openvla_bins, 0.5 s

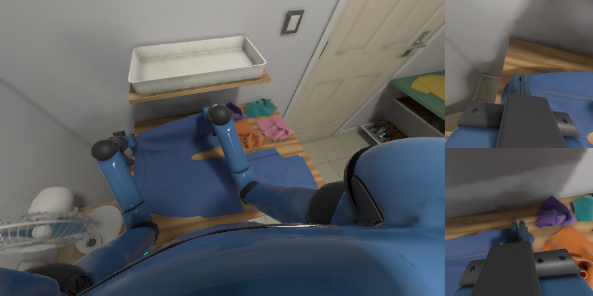R -53 -192 727, -20 -35 92, 97 -21 13, 4. L -439 -50 715, -19 -26 95, 97 -21 14, 4. Base. Camera 1450, 0 -55 -84

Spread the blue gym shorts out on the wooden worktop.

131 135 113 128 128 128 15 130 132 124 128 128 128 6 128 128 128
